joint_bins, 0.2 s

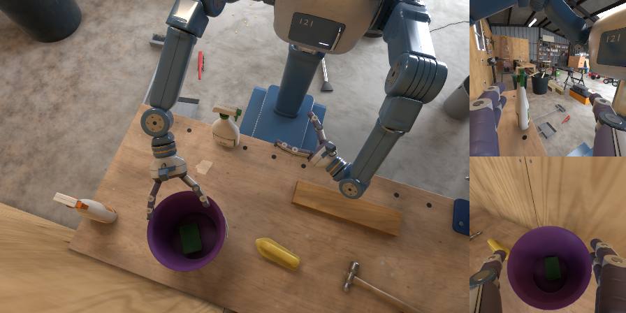R joints 128 10 68 67 -28 -3, 818 -211 297, 71 40 -58, 49 -87 0, 126, tips 0 -75 145, 12 74 147, -12 74 147. L joints 115 2 84 63 -104 -64, 474 34 254, -48 -88 0, -88 48 -1, 126, tips 0 75 145, 12 -74 147, -12 -74 147. Torso joints 830. Camera 898 -25 1059, -33 -11 -94, -32 95 0

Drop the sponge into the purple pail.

139 130 134 117 127 138 255 128 128 128 128 128 128 128 128 128 128 128 128 128 128 128 255 128 128 128 128 128 128 128 128 128 128
